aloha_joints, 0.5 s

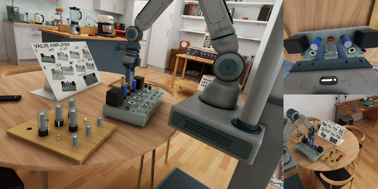R joints -11 26 6 119 -4 36 1, 476 121 876, 0 0 -100, 33 -94 0, 40. Torso joints 484. Base. Camera -99 772 1128, 56 -75 -35, -77 -63 13
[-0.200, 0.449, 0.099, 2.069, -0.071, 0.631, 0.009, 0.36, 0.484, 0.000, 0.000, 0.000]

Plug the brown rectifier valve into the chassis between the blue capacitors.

[-0.203, 0.473, 0.096, 2.073, -0.076, 0.603, 0.014, 0.01, 0.484, 0.000, 0.000, 0.000]
